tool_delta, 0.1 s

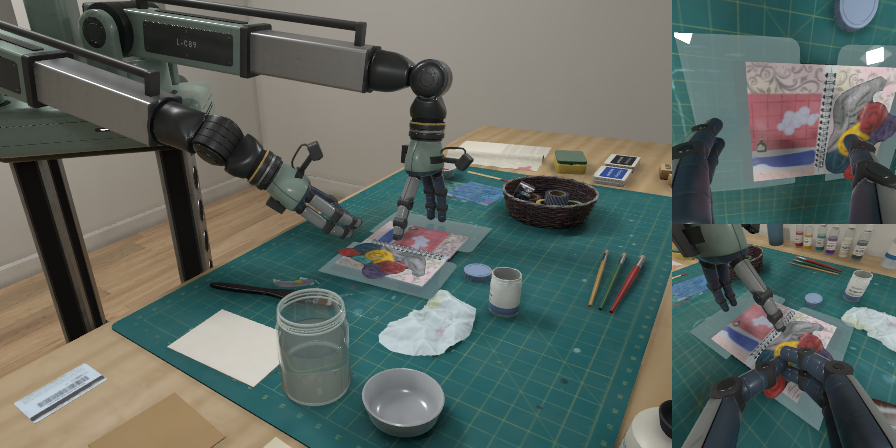R 6 335 760, 79 61 3, 4 0 -100, 0, tips 0 -4 144, 12 4 145, -12 4 145. L 129 368 830, -8 99 -11, -58 -14 -80, 126, tips 0 75 145, 12 -74 147, -12 -74 147. Camera 405, -2 40 92, 100 5 0

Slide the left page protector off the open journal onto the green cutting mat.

Rt500500500i500500500m500500500 L501511513500500496500i500500500
